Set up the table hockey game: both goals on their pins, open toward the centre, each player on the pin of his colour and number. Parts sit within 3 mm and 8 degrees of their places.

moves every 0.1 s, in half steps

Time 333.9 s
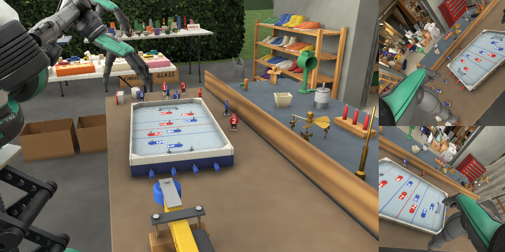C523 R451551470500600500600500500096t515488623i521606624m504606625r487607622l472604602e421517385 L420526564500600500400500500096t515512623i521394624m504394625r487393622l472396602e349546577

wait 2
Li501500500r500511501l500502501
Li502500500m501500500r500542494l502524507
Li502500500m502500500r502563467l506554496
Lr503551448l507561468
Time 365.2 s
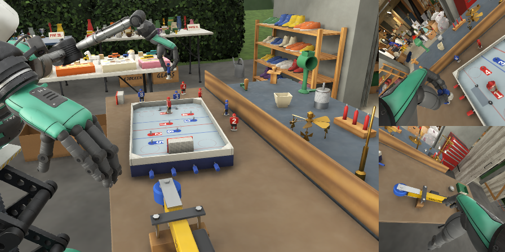C523 R454555354500600500598500482096t515488623i521606624m504606625r487607622l472604602e363544320 L474564564500600500401500485008t515464624i523441625m506442625r490459557l479460552e371546575

L515506370
L515508370
L515512370r500498499l500499499
L516510369
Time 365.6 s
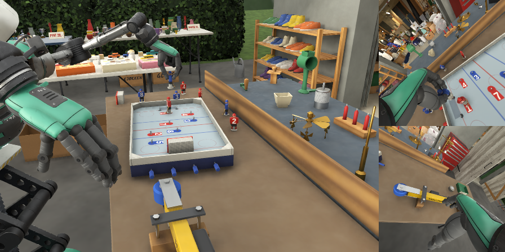C523 R454555354500600500598500482096t515488623i521606624m504606625r487607622l472604602e363544320 L477566536500600500401500485008t515464624i523441625m506442625r490457556l478458551e380546573

L516510369e569496470
L515510370e574490462
L515510370
L513512370498498499500
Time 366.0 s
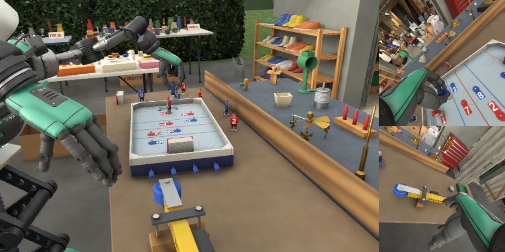C523 R454555354500600500598500482096t515488623i521606624m504606625r487607622l472604602e363544320 L481568508500600500401500484008t515464624i523441625m506442625r490457556l478458550e396545565

L513516370
L516516373e578496428
L516518378e572494422
L512520389500500500500e557494428
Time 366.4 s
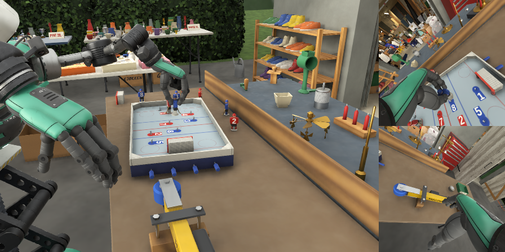C523 R454555354500600500598500482096t515488623i521606624m504606625r487607622l472604602e363544320 L484572481500600500401500483008t515464624i523441625m506442625r490457556l478458550e413544550

L508520405
L507522429
L506526449
L504526471
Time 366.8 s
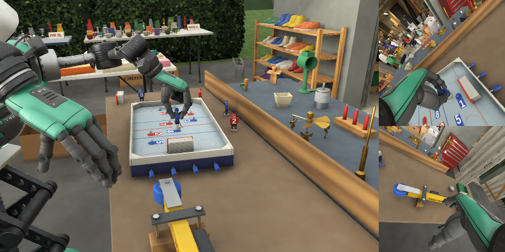C523 R454555354500600500598500482096t515488623i521606624m504606625r487607622l472604602e363544320 L486577466500600500401500483008t515464624i523441625m506442625r490457556l478458550e421545538

L500524487
L500518496
L498510499
L500504500
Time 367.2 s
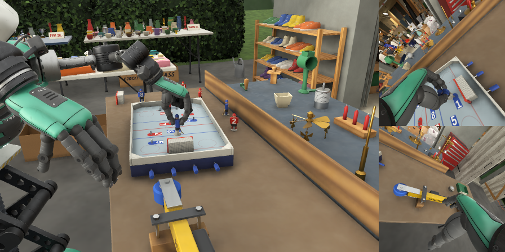C523 R454555354500600500598500482096t515488623i521606624m504606625r487607622l472604602e363544320 L486581465500600500401500483008t515464624i523441625m506442625r490457556l478458550e421547537

hold
hold
hold
L498506499
L501512498499500497500
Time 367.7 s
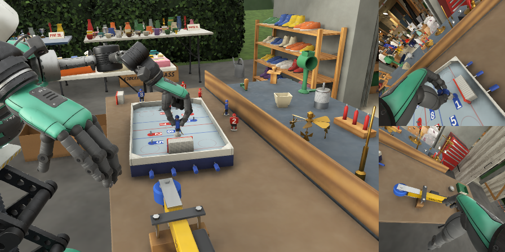C523 R454555354500600500598500482096t515488623i521606624m504606625r487607622l472604602e363544320 L486582465500600500401500483008t515464624i523441625m506442625r490457556l478458550e421547537

L501516498
L501514498
L500514500
L500514500
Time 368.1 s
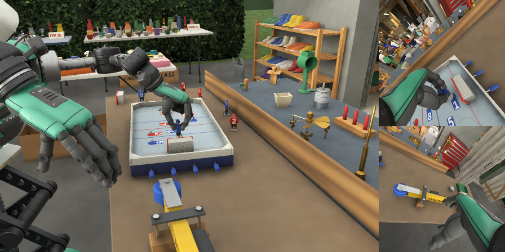C523 R454555354500600500598500482096t515488623i521606624m504606625r487607622l472604602e363544320 L486585465501600500401501483008t515464624i523441625m506442625r490457556l478458550e421549537

L500514500
L500514500
L500514500
L499514502
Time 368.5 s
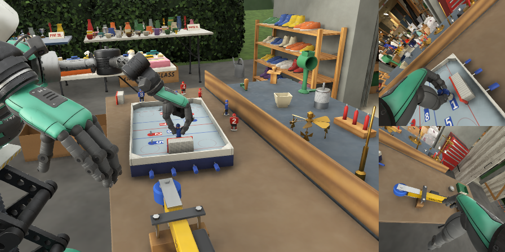C523 R454555354500600500598500482096t515488623i521606624m504606625r487607622l472604602e363544320 L486588465501600500401501483008t515464624i523441625m506442625r490457556l478458550e421551537

L497512501
L498508499e499496502
hold
L500502500
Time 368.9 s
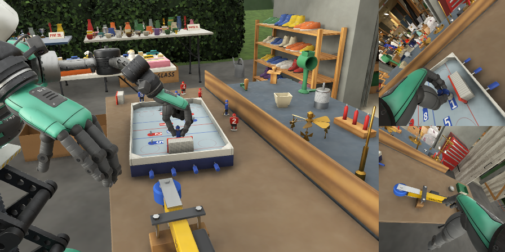C523 R454555354500600500598500482096t515488623i521606624m504606625r487607622l472604602e363544320 L486590465501600500401501483008t515464624i523441625m506442625r490457556l478458550e421550537

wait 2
Lt500491497i499505498m500504498
Lt500499500i500500501m500501500
L500500500t500501500i500499500m500499500
Lt500501500i500498500m500498500
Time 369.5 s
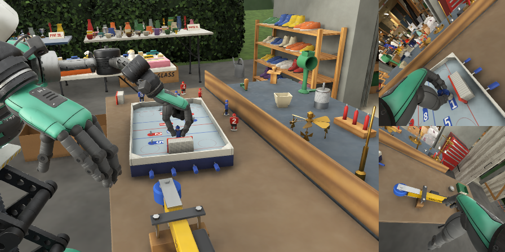C523 R454555354500600500598500482096t515488623i521606624m504606625r487607622l472604602e363544320 L486590465501600500401501483011t515466624i523440625m506441625r490457556l478458550e421550537

Lt500502500i500498500m500498500
Lt500502500i500497500m500497500
Lt500507500i500493500m500493500r500502504l500502503
Li500494500m500493500l500501503
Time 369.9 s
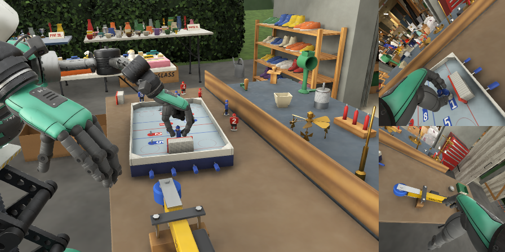C523 R454555354500600500598500482096t515488623i521606624m504606625r487607622l472604602e363544320 L486590465501600500401501483021t515471624i523434625m506435625r490458558l478459552e421550537

Lt500505500r500502507l501502506
Lr500500504l501501503
Lr500500504
Lr500500502l500500502
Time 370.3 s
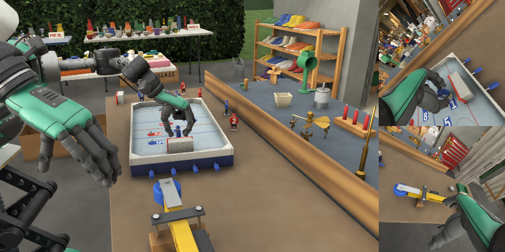C523 R454555354500600500598500482096t515488623i521606624m504606625r487607622l472604602e363544320 L486590465501600500401501483027t514474624i523432625m506432625r490459563l478460556e421550537

L500492500r500500502
L500480500r500500502
L500458500l500500502
L500434500r500501501
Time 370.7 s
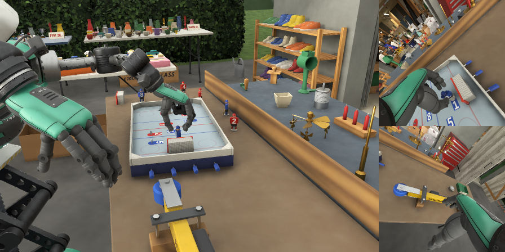C523 R454555354500600500598500482096t515488623i521606624m504606625r487607622l472604602e363544320 L486584465501600500401501483027t514474624i523432625m506432625r490459566l478460559e421549537

L500418500
L500414500501500498500
L500426500e502464492
L500448500e501472494
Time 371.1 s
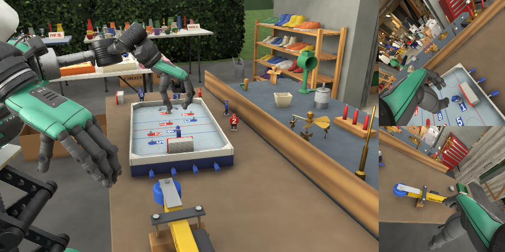C523 R454555354500600500598500482096t515488623i521606624m504606625r487607622l472604602e363544320 L486567465502600500401502483027t514474624i523432625m506432625r490460566l478460559e422542535

L499472502e500484496
L500488500l501501500
hold
hold
L500500500
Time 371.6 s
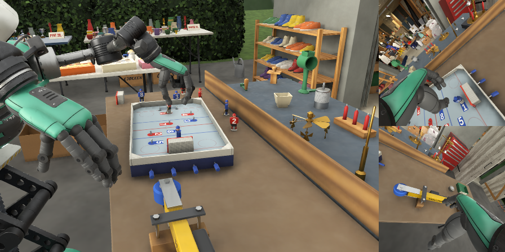C523 R454555354500600500598500482096t515488623i521606624m504606625r487607622l472604602e363544320 L486565465502600500401502483027t514474624i523432625m506432625r490460566l479461559e422540535

hold
hold
B502507499
B505518496
B508531493
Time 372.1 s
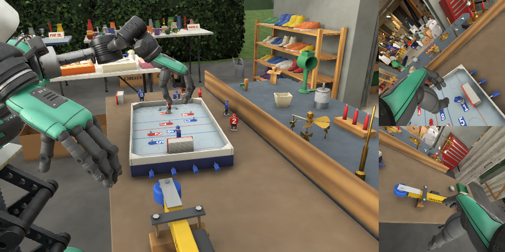C523 R454555355500600501598500482096t515488623i521606624m504606625r487607622l472604602e363544323 L487564466502600500401502484027t514474624i523432625m506432625r490460566l479461559e423540537

B510542491
B513551489
B515557488
B516560487
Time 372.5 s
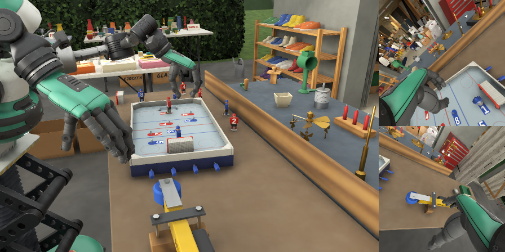C523 R457555374500600500598500479096t515488623i521606624m504606625r487607622l472604602e365544343 L493565483502600500401502487027t514474624i523432625m506432625r490460566l479461559e431540555

B516561487
B516559487
B514554488
B512546490
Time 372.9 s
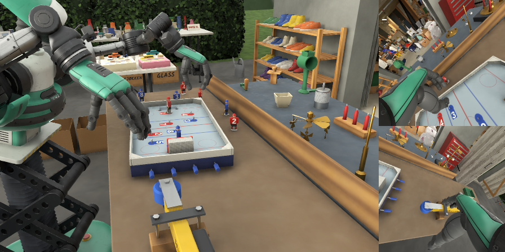C523 R461555395500600500597500475096t515488623i521606624m504606625r487607622l472604602e368544368 L502565503502600499400502491027t514474624i523432625m506432625r490460566l479461559e442540577

B509536493
B506525495
B503512497
hold
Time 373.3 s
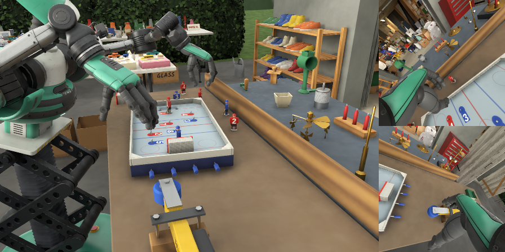C523 R464555405500600500596500473096t515488623i521606624m504606625r487607622l472604602e370544379 L506565512502600499400502492027t514474624i523432625m506432625r490460566l479461559e448540587

hold
hold
hold
hold
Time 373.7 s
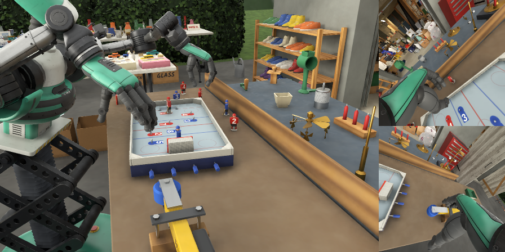C523 R463555403500600500596500473096t515488623i521606624m504606625r487607622l472604602e370544378 L505565511502600500400502492027t514474624i523432625m506432625r490460566l479461559e447540586

hold
hold
hold
E489500
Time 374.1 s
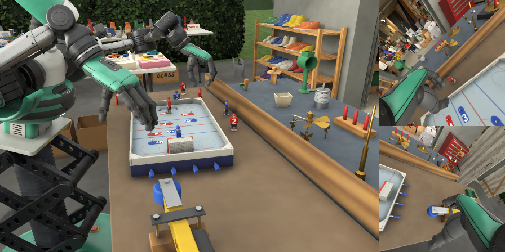C523 R463555404500600500596500473096t515488623i521606624m504606625r487607622l472604602e370544378 L505565511502600500400502492027t514474624i523432625m506432625r490460566l479461559e447540586

E468500
E447500
E442500
E458500
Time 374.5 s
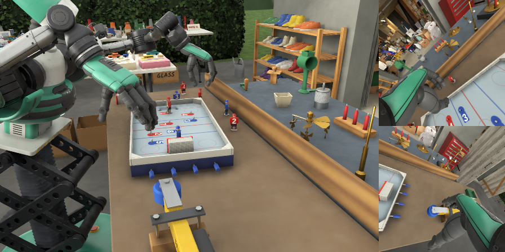C523 R463555404500600500596500473096t515488623i521606624m504606625r487607622l472604602e370544378 L505565511502600500400502492027t514474624i523432625m506432625r490460566l479461559e447540586

hold
hold
hold
hold
hold
